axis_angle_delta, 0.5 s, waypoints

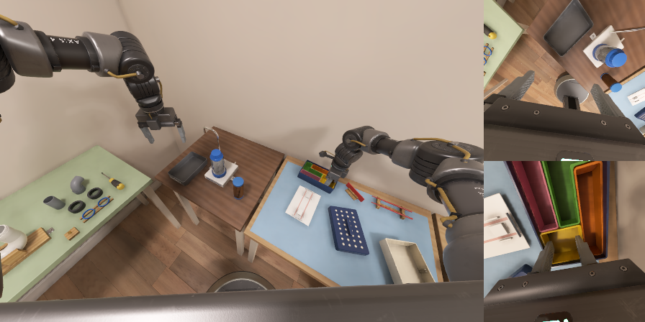R 567 -450 38, 0 0 -100, 78 -63 0, 42. L 601 261 310, 0 0 -100, 0 -100 0, 110. Base. Camera 128 -3 714, 66 -2 -75, -4 -100 0

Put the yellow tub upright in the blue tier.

right position: 0.0 0.0 -0.3; rotation: -0.29 -0.94 -0.20 0.1; gripper: 3.2
left position: 0.0 0.0 0.0
base: 0.0 0.0 0.0
